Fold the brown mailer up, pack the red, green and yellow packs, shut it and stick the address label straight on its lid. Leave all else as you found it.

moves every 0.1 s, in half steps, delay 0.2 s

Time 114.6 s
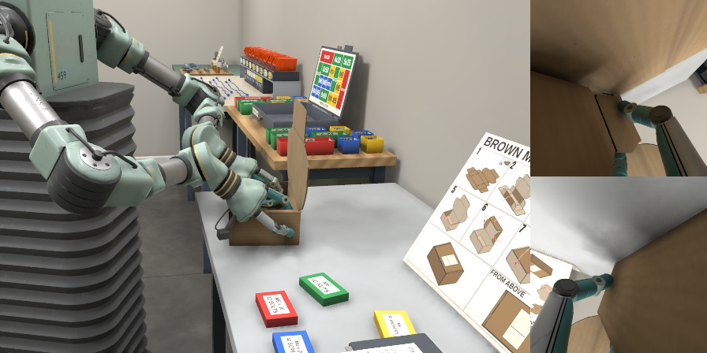C517 R516612517578562512490492599009t500484645i507505645m489506644e432566452 L511614570578562505495498600000t500506645i500494643m491495647e460564635

hold
Rm504495498
Rt500508496i502495500m504495497
hold
hold
Rm503494497
hold
Ri502494499
Rt500509495
Rm504494497
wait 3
Rt500510494m504493496
Ri502493499
hold
hold
R499538496499502492500
R499526496491502491500t500511494e491518509
R500530498i501493499
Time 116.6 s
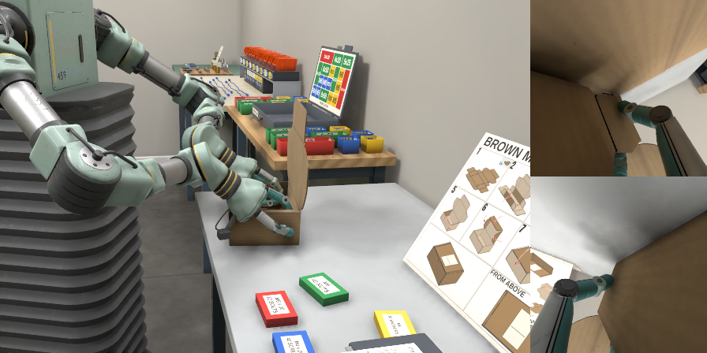C517 R516612517578562512490493599008t500485644i507505645m490506644e433566452 L511614570578562505495498600000t500507645i500494643m491495647e460564635

R502538498494502489500t500511495i502492499
R502546498m504492496
R502554498
R502556498
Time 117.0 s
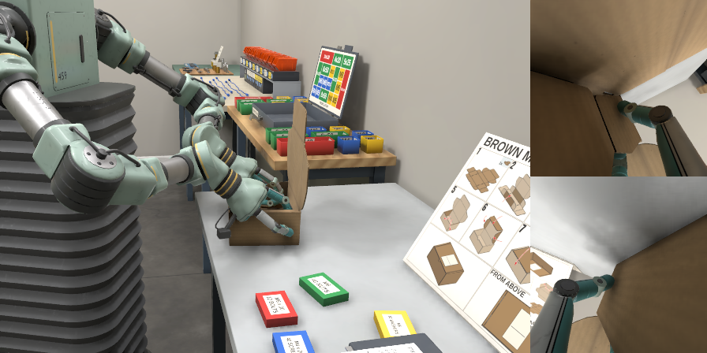C517 R516612517577563510490497599007t500485644i506506645m490506644e434565453 L511614570578562505495498600000t500507645i500494643m491495647e460564635

Ri503491499m505492496
hold
hold
Ri503490499
